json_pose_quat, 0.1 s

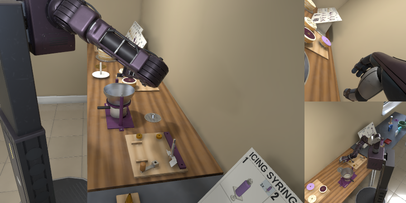R 467 -116 232, 49 3 -87, 77 44 45, 36, tips 13 15 104, 18 63 105, 3 64 105, -11 64 102, -23 65 92. Base. Camera -274 -898 707, 63 61 -48, 73 -67 10
{"arm": {"position": [0.467, -0.116, 0.232], "rotation": [0.208, 0.506, 0.824, 0.146], "gripper": 0.036, "thumb": [0.013, 0.015, 0.104], "index": [0.018, 0.063, 0.105], "middle": [0.003, 0.064, 0.105], "ring": [-0.011, 0.064, 0.102], "little": [-0.023, 0.065, 0.092]}, "base": [0.000, 0.000, 0.000]}

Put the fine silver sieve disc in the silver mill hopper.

{"arm": {"position": [0.490, -0.132, 0.204], "rotation": [0.199, 0.501, 0.840, 0.065], "ring": [-0.010, 0.064, 0.102], "little": [-0.023, 0.066, 0.092]}}
